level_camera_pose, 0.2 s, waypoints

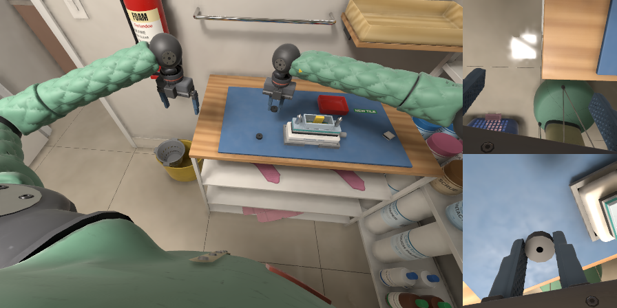R 177 554 612, 0 100 0, 95 0 -32, 28. L -183 497 552, 0 100 0, 96 0 -29, 110. Base. Camera 694, 0 82 57, 100 0 0
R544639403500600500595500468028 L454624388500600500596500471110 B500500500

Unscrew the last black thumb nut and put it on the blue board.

R536649408500600500587500450019
